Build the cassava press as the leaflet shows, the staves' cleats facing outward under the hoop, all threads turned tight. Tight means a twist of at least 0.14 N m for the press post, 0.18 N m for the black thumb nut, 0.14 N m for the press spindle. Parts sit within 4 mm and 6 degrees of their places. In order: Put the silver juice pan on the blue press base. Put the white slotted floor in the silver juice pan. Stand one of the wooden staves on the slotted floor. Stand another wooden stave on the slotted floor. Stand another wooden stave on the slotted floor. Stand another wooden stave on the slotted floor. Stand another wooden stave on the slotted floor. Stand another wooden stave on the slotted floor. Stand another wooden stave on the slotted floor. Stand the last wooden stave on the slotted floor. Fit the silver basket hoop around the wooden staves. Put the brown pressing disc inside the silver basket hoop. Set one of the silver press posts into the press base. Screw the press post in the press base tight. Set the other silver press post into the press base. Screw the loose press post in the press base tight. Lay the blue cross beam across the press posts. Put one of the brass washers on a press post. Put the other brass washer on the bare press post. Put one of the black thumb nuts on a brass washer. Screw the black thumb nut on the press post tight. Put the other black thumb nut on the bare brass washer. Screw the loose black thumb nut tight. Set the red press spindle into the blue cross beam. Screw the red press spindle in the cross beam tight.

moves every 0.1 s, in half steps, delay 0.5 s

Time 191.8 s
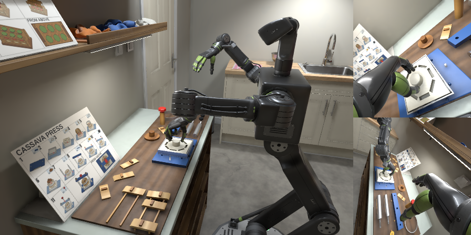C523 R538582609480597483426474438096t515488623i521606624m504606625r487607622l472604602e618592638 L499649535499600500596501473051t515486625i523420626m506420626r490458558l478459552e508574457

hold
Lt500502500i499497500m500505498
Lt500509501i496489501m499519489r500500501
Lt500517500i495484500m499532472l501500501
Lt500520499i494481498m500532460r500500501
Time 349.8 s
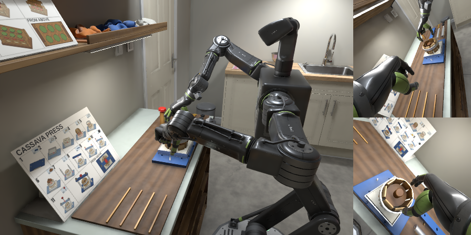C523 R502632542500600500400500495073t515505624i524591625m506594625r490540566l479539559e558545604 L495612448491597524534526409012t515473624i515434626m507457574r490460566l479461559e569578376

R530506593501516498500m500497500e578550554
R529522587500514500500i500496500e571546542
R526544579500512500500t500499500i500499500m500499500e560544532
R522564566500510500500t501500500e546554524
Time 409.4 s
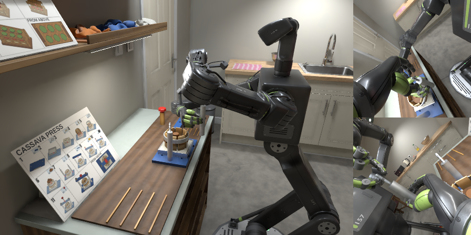C523 R529619525587500451451499413019t515530624i523563625m507563625r490542556l478542551e564616607 L530593526499600499473499404032t516476624i523427625m506429625r490460565l479461559e518549428

Li500503500m500504500
Li500504500m500505500
Li500506500m500505500
Lm500505500
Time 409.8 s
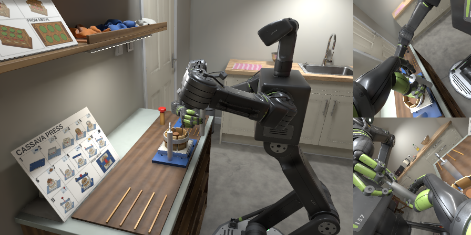C523 R529619525587500451451499413019t514530624i523563625m507563625r490542556l478542551e564617608 L530602526499600499473499404024t516471624i523432625m506433625r490460565l478461559e517552428

Li500505500m500499500
Li500506500
hold
Lt500498500i500501500m500501500
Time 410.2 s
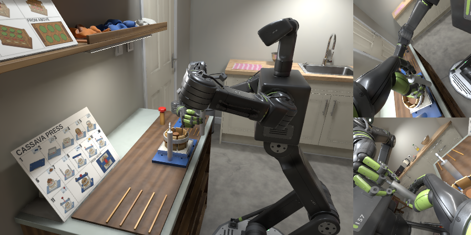C523 R529619525587500451451499413019t516529624i523563625m507563625r490543556l478542551e564616608 L530603526499600499473499404024t515476624i523436625m506438625r490460566l478461560e517553428

Lt501492499i499503499m500504499r500500499l501500499
Lt501489498i499504498m500506498r500500497l501500497
hold
Lt501490498i499506498m500505498r500500497l501500497
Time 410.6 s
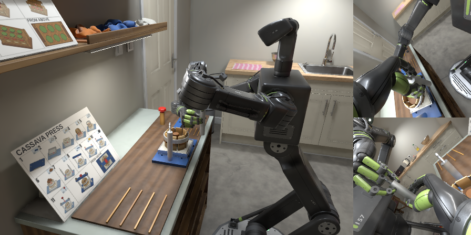C523 R529619525587500451451499413019t516529624i523563625m507563625r490543556l478542551e564616608 L530603526499600499473499404022t515476624i524441626m506438626r490460566l478461560e517553428

Lt501488497i499507497m500506497r500500497l501500498
Lt501487497l501500498
Lt501485496i499508497m499507497r500500497l500500498
Ll500500498
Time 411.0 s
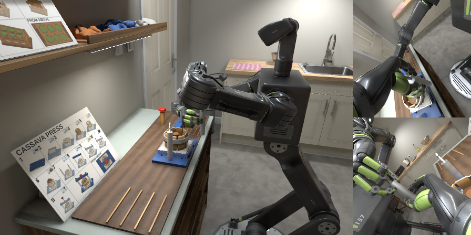C523 R529619525587500451451499413019t516529624i523563625m507563625r490543556l478542551e564616608 L530603526499600499473499404018t515474624i523442626m506439625r490460564l479461558e517553428

Rt503534485 Lr500499497l500500498
Rt502526490i499487496m499488495
Rt500509498i500496499m499496499 Lr500499498l500499498
Rt500499500i500501500m500501500e503508495
Rt500497500i499503500m500503500 Lt501485496m500508497r499499499
Rt500496500i499505500m501505500 Ll500499499
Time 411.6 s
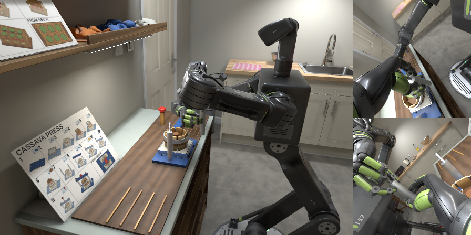C523 R529619525587500451451499413019t516529624i523563625m507563625r490543556l478542551e564616608 L530603526499600499473499404017t515474624i524443625m506440625r490460560l479460554e517553428

Rt500490500i500512500m500511500r500498504l501498502 Lt501484496i498508498m500509497r499499499
R497498501t499492500i500508500m500509500r500499504l500499503 Lr500499499l500499499
R480498512t499495500i501505500r500498507l501498506e492508485 Lr500498499
R461496527501502503500m499501500e486510475
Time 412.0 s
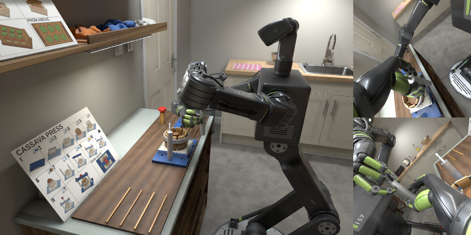C523 R529619525587500451451499413023t516527624i523565626m507565626r490543556l478542551e564617607 L530603526499600499473499404017t515473624i524443625m506440625r490459557l479459552e516553428

R462494550507506513500r500500504l500500503e492492498
R478488572516510524500t500501500r500500502l500500502 L499494502500498500500
R502484591525514538500r500500502l500500502 L494474511500494500500
R520480599529516547500 L487450525500488500500
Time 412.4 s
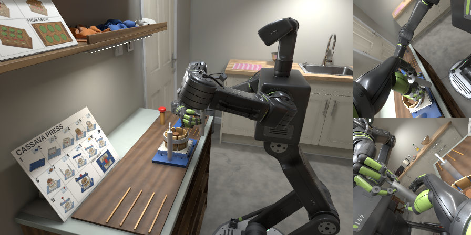C523 R527619526587500451451499413041t515519624i523575626m507575626r490541560l478540554e563618606 L531603526499600499473499404016t515473624i524443626m506440626r490458556l478458551e516553428

R530478602530518550500r500500502 L474434545500476500500
R530478602530518550500 L460434563500468500500t502482495i498509496m500510495
R529482599531518548500e584446567 L447458576500460500500t502480494i498510496m500511495e506454571
R530482597533518549500 L438486583499456502500e506460580
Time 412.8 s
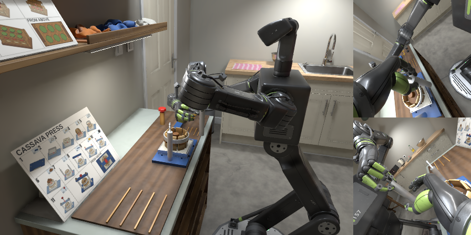C523 R521618538583515447447500416041t515519624i524575626m506575626r490541564l478540558e563616608 L530603526500600499474499403016t515473624i524443626m506440626r490457556l478458551e516553428

R530482597533518549500 L439512581501456503500e503474581
R531482595530518550500 L448536572502460501500e501488575
R533484592530518550500 L461566552502470501500e497506562
R533484592533518549500 L472590535501480503500e492520550
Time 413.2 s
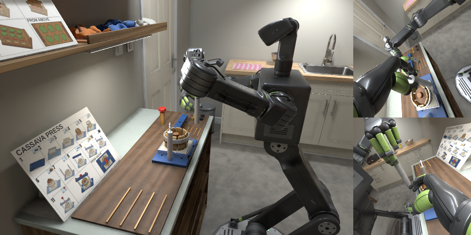C523 R526616559563555445436496423040t515519624i524575626m506575626r490541566l479539559e578606625 L523590537500600499493499400016t515473624i524444625m506440625r490457556l478458551e517546435

R533486592533518549500 L479604523502484501500e488528544
R532486589531518548500 L484600517502488501500e488530539
R527490577526516541500 L492578507e491526529
R520492560522512532500 L499550502502498501500e493518517
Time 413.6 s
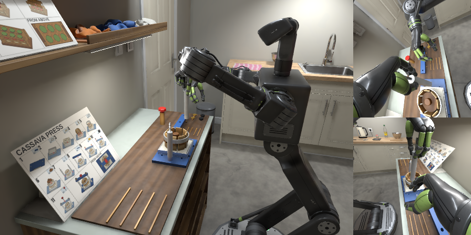C523 R531614582529584455429488431040t515519624i524575626m506575626r490541566l479539559e601594636 L510595554501600499523499403016t515473624i524444625m506440626r490457556l478458551e518540452

R513494532511506517500 L501524498
L502512496
L500506496
hold
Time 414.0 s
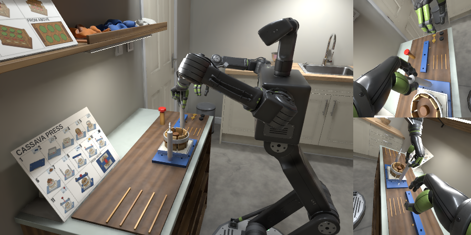C523 R536612604488597477426476437040t515519624i524575626m506575626r490541566l479539559e633577637 L506618560500600499533499406016t515473624i524444625m506440626r490457556l478458551e515546463

L501498498
hold
hold
R501498498502500501500
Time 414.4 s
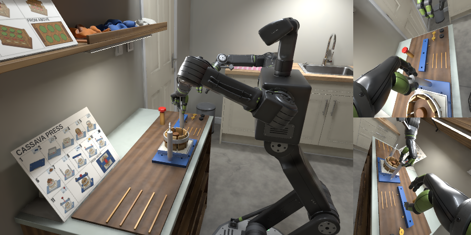C523 R537612609480596483426473438040t515519624i524575626m506575626r490541566l479539559e638572635 L506622560500600500534499406016t515473624i524444625m506440626r490457556l478458551e515547464

L502498496
hold
hold
hold
hold
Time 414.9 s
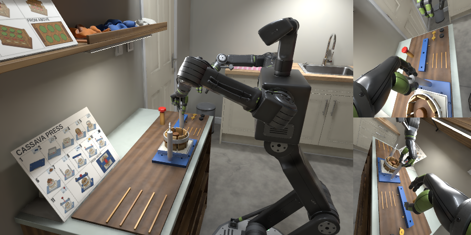C523 R537612609480596482426473438040t515519624i524575626m506575626r490541566l479539559e638572635 L506622560500600500534499406016t515473624i524444625m506440626r490457556l478458551e515548464

hold
R501496494 L502494496
hold
L502496496
R502498496
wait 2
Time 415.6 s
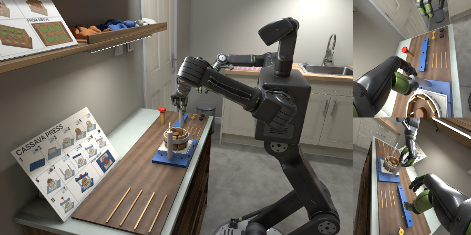C523 R537612609480596483426474438040t515519624i524575626m506575626r490541566l479539559e638572635 L506622560500600499534499406016t515473624i524444625m506440626r490457556l478458551e515548464

L501500498499500502500
L503504499498500504500
L503504499t503480494i498508497m499512494
L503502499
hold
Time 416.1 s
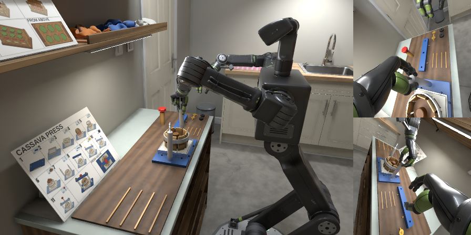C523 R537612608480596483426474438040t515519624i524575626m506575626r490541566l479539559e638572635 L506622560500600500534499406016t515473624i524444625m506440626r490457556l478458551e515548464

L501498498
hold
L503496499499500502500
hold
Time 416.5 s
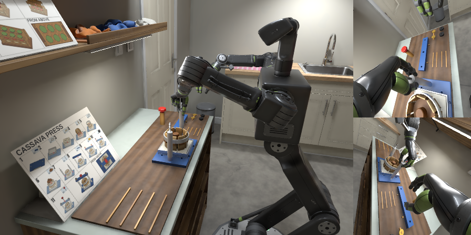C523 R537612608480596483426474438040t515519624i524575626m506575626r490541566l479539559e638572635 L506623560499600499534499406016t515473624i524444625m506440625r490457556l478458551e515548465

hold
hold
hold
Lt501480494
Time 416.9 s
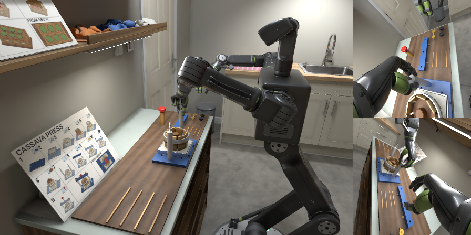C523 R537612608480596483426474438040t515519624i524575626m506575626r490541566l479539559e638572635 L506624560499600498534499406016t516473624i524444625m505440625r490457556l478458551e515548465

hold
hold
L502498496
L502500496502500496500
L502502496
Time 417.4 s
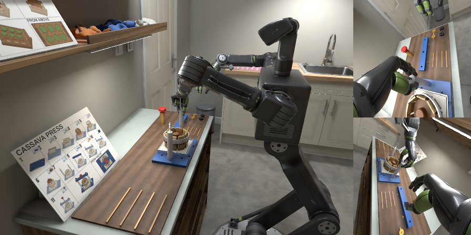C523 R537612608480596483426474438040t515519624i524575626m506575626r490541566l479539559e638572635 L506624560498600498534499406016t516473624i524444625m505440625r490457556l478458551e515547466

hold
L501502498
L501504498
L502504496
L502506496
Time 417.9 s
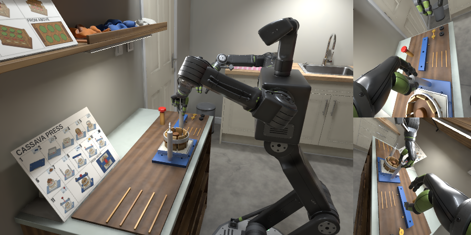C523 R537612608480596483426474438040t515519624i524575626m506575626r490541566l479539559e638572635 L506624560499600498534499406016t515473624i524444625m505440625r490457556l478458551e515548466

L502508496
L504508497
L503506499t500480494
L501508498
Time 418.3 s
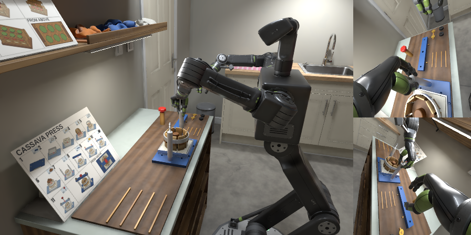C523 R537612608480596483426474438040t515519624i524575626m506575626r490541566l479539559e638572635 L506625560500600499534499406016t515473624i524444625m505440625r490457556l478458551e514549466

L502506496e495514502
L502496496e500502504
Le503496504
hold
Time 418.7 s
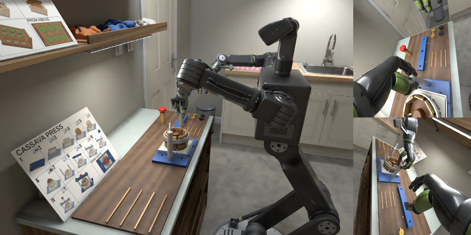C523 R537612608480596483426474438040t515519624i524575626m506575626r490541566l479539559e638572635 L506627560500600499534499406016t515473624i524444625m505440625r490457556l478458551e514550466

hold
hold
hold
R493496483502484501500t500501500i500499500m500499500 L500496496t500484496i498507498m500509496
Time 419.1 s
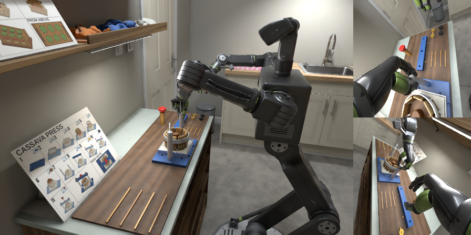C523 R537612608480596483426474438040t515519624i524575626m506575626r490541566l479539559e638572635 L506628560500600499534499406016t515473624i524444625m505440625r490457556l478458551e514551466

R485494469506466501500t500506499i500496499m500497499r500500499 L500498496t500494498i499503499m500504498
R473494457508452502500t500501500i500499500m500499500r500499500 Lt500501500i500499500m500499500
R468494449509442500500i500499500 L500496496t500503500i500497500m500497500
R466492444509436500500 L500480496t500505500i500495500m500495500
R469492443511436501500 L500462496t500509500i501487500m500489500r500501502l500501501
R471492444511438501500e376532482 L502444496t500505500i499485499r500502506l501502505
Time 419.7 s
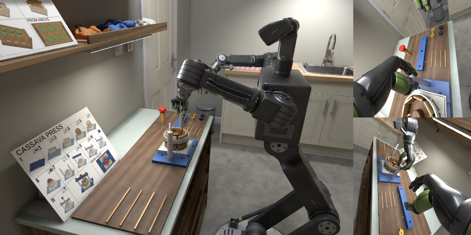C523 R537612607480596482429474435040t515519624i524575626m506574626r490541566l479539559e636574636 L506628560500600499534499406016t515473624i524443625m505440625r490457556l478458551e514551466

R471492444511438501500 L505432496t500500501i499490500m501494500r500502504l500502504
R471492444510436503500 L503432490t500497500i499497500r500503504l501502504
R469494443510436503500 L501440476502500501500i500501500r500502504l501501504e509474471
R469494443511438501500 L498456444504500500500l501500504e506478442
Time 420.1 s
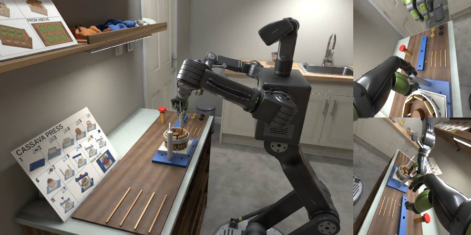C523 R530611598487597481462477410037t515521624i524573625m506573625r490540566l479539559e614588638 L506627560500600499534499406023t515476624i524440626m505437625r490457556l478458551e514550466

R469492443511438501500e399468447 L495472416506500501500e505488412
R470492441511438501500e412446449 L491486396506500501500r500499502e506500395
R469490443511438501500e417438443 L492490390506500501500l500500501e511508388
R471492444510436503500e420438433 L492492390505500503500
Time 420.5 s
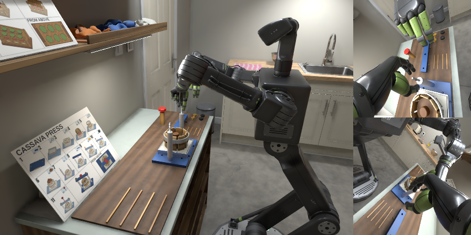C523 R524610586493598483508484402037t515521624i524572625m506573626r490540566l479539559e588593633 L506614559499600499534499406037t515480625i524427626m506428626r490459561l478461555e515545462

R470494446510436503500 L494496391507500504500
R470494446510438503500e440412421 L493498393508500502500
R472496447510442503500e453394417 L492500392506500501500
R480498465507458504500e467422430 L492498390506500501500
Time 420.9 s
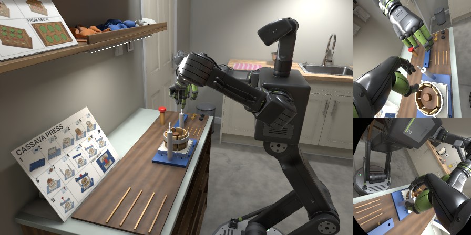C523 R517609575500599489552490415037t515521624i524572625m506573626r490540566l479539559e566588622 L504608544498600503534503406035t515478624i524428625m506428625r490461565l479461559e517542445

R491508482504476502500e483474459 L494500391506500501500
R500510496e490498484 L494498395505500503500
R504510502 L492498399504500502500
R503508504500500500500 L490498398505500503500
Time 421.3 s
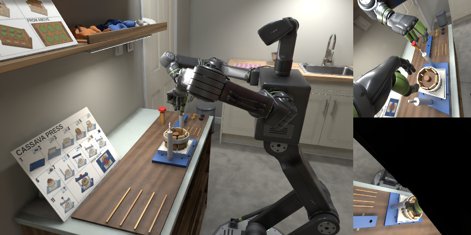C523 R510608563503600495585495448037t515521624i524572625m506573626r490540566l479539559e551573606 L502607521496600509534510406035t515478624i524428625m506428625r490460566l479461560e523546419

L491500393506500501500
L492504392506500501500
R504498502 L493508393506500501500
L492512394505500503500
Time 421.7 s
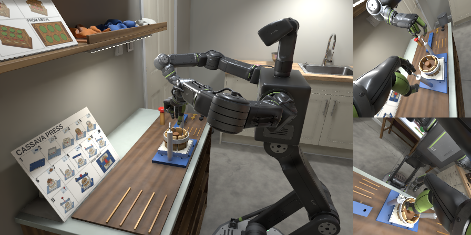C523 R507609558502600499595498468037t515521624i524572625m506573626r490540566l479539559e547563597 L499607494494599515534516407035t515478624i524428625m506428625r490460566l479461560e540561392

L491516401505500503500
L493516415504500502500
L496514435502500501500
L498506465502500501500
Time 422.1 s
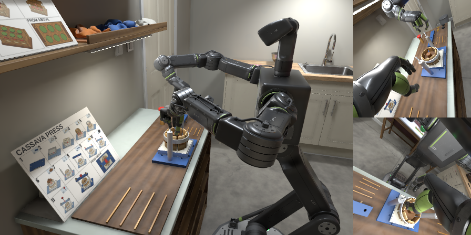C523 R507610558502600499595498468037t515521624i524572625m506573626r490540566l479539559e546563597 L497607474493598519534520408035t515478624i524428625m506428625r490460566l479461560e552572382

hold
hold
L503498504498500499500
hold
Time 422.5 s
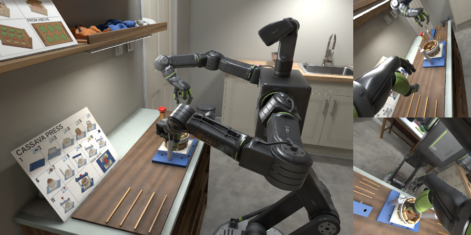C523 R507610558502600499595498468037t515521624i524572625m506573626r490540566l479539559e546564597 L495611453491597524534525409035t515478624i524428625m506428625r490460566l479461560e567581377

hold
R504498502
R504498505 L503498504
L502498505
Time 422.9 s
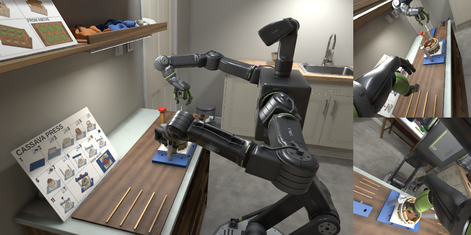C523 R507610558502600499595498468037t515521624i524572625m506573626r490540566l479539559e546564597 L495612448491596525534527410035t515478624i524428625m506428625r490460566l479461560e569582376

hold
hold
hold
R501516503t500502500i500499500m500499500
R500536504t500507499i499496499m500496499r500501498l500500499
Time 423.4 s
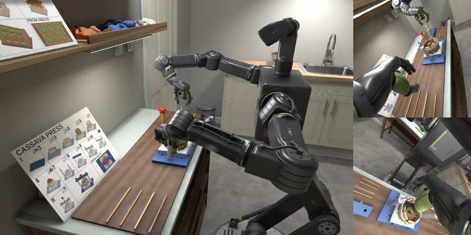C523 R507610558502600499595498468037t515521624i524572625m506573626r490540566l479539559e547564597 L495612448491597524534526410035t515478624i524428625m506428625r490460566l479461560e569582376

R500546504t500503500i500498500m500498500r500501500l500499500
R501546503t500507499i500496500m500496499r500501498l500500499
R502546501t500501500i500500501m500499500r500500501l500500501e496516498
R504546502t500498500
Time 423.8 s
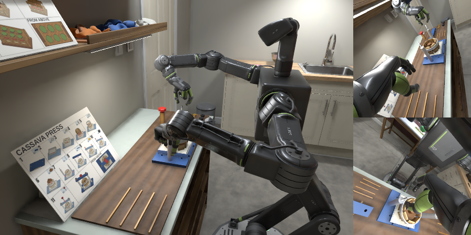C523 R507610559502600499595498468037t515521624i524572625m506573626r490540566l479539559e547564597 L495612448491597524534526410035t515478624i524428625m506428625r490460566l479461560e568582376

R504536502i500501500
R504530502t500503501i500494500m500496501
R502518501t500504500m500496500
R502510501502500501500i500494500m500495500
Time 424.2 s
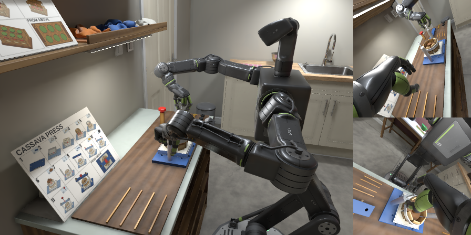C523 R506621559502600499595498468027t515527624i524569625m506570625r490541565l478539559e546569598 L494612448491597524534526410035t515478624i524428625m506428625r490460566l479461560e568582376

Rt499500500i500493500m500494500
Ri500494500
Ri500493500m501500500
Rt500505499i500498499m500499499
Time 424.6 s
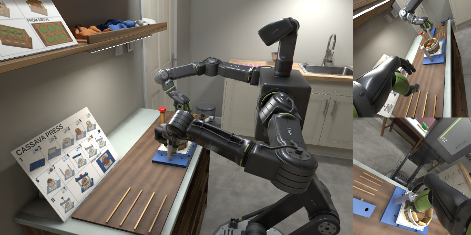C523 R507628559502600499595498468026t515526625i524567626m506568626r490540566l478539560e546572598 L495612448491597524534526410035t515478624i524428625m506428625r490460566l479461560e568582376

Rt501511497i499496498m500496498r500500498l501500498
Rt501512497r500500497
Ri499495498m500495498l501501497
Ri499494498m500494498r500500497
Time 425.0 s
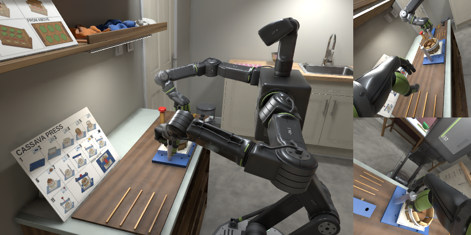C523 R507629559502600500595498468020t515526625i524560626m506563626r490540566l478539560e545573598 L495612448491597524534526410035t515478624i524428625m506428625r490460566l479461560e568582376

R504498502499504502500r500500497l501500498
R506498501499526502500r500500497l500500498
R506498501500554500500
R506498501498584499500t501511497r500500497l500500498e541502560
R504498502500604500500t502513497l500501498 Le499502502
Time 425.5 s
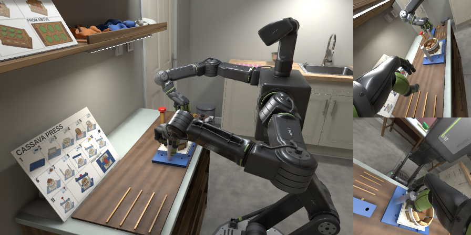C523 R506629559502600500595498468018t515529624i524560626m506563625r490540564l479539558e545573598 L494612448491597524534526410035t515478624i524428625m506428625r490460566l479461560e568582376

R504498502500614500500t502514496i499494498m499494497r500501497l500501498e567492578
R503498504499616502500t503515496i499493498m499492497l500501498
R503498504499618502500l500501498e578474566
R501498503499614502500t504514496r499501499
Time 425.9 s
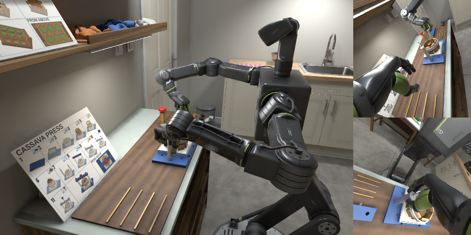C523 R507629559501600500582499443018t515528624i524559625m507562625r490540560l479540555e550573606 L494612448491597524534526410035t515478624i524428625m506428625r490460566l479461560e568581376

R502496505497602501500i498492497
R502496505497588501500e543452518
R503496504500578500500r500501499e526426498
R503496504500568500500
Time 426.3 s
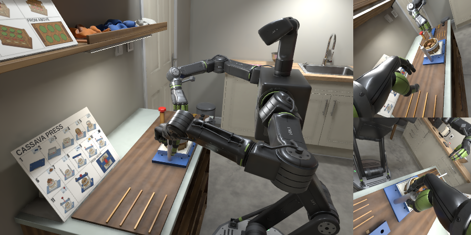C523 R507630559501600501523500403017t514529624i524559626m506563625r491541557l479541552e562572618 L495612448491597524534526410035t515478624i524428625m506428625r490460566l479461560e569581376

R503496504500560500500
R504496505502556501500e500468487
R504498505503556499500e497504501
R504498505503566499500e490528506
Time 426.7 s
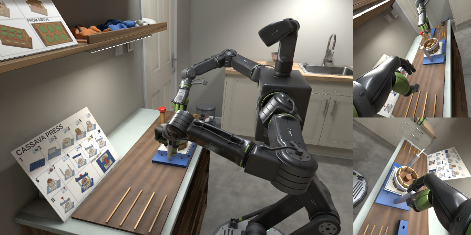C523 R507630558502600500450501413017t515530624i525560626m506563626r490542557l478542551e574564626 L495612448491597524534526410035t515478624i524428625m506428625r490460566l479461560e568582376

R505498507503576499500
R505498507502586501500
R504498505503600499500t501511497i497489496m500490496r500501500
R503498506503612499500e425484431
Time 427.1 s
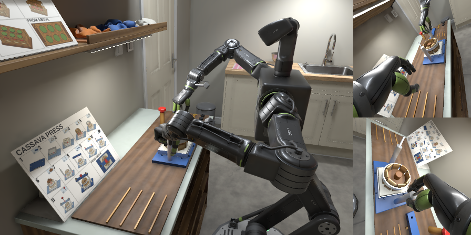C523 R507630558502600499417501445017t516530624i525560626m506564626r490542556l478542551e576552623 L494612448491597524534526410035t515478624i524428625m506428625r490460566l479461560e568582376

R505498507504616497500
R505498507504616497500e426490413
R508498506504618497500e432500415 L505496503
R508498506504608497500t499509498i499493498m500495498e444510425
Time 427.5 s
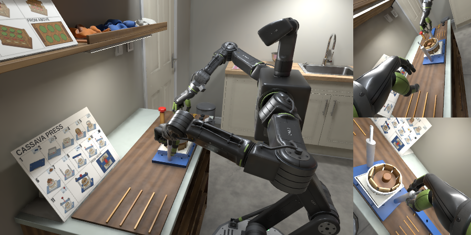C523 R506630558502600499400502495017t517531624i525562626m506564626r490542556l478542551e572555622 L494612448491597524534526410035t515478624i524428625m506428625r490460566l479461560e568582376

R509498505504564497500t499503500i500498500m500499500
Rt500499500i500502500m500502500
Rt500497500i499504500m500504500
Rt499496500i500506500m500507500
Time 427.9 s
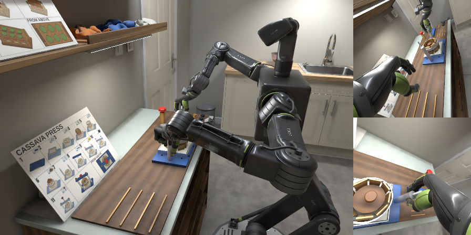C523 R506630559502600498429503570017t518530624i524561626m506562625r490543556l478542551e557553607 L494612448491597524534526410035t515478624i524428625m506428625r490460566l479461560e568582376

Rt497496499i499507499r500500503l500500503
Ri500505500m500503500r500498506l500499503
Rt498500500i499502500r500499504l501498506
Rr500498505l500499503
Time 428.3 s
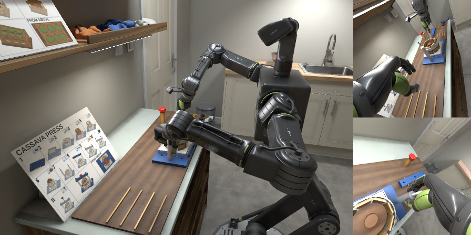C523 R506629559501600499472502596019t519528625i525562626m506562625r490543556l478542551e550554598 L495612448491597524534526410035t515478624i524428625m506428625r490460566l479461560e568582376

R501498503i500499500r500499504l500500503
Rt499501500r500498503l500500502
Rr500500502
Rr500500502
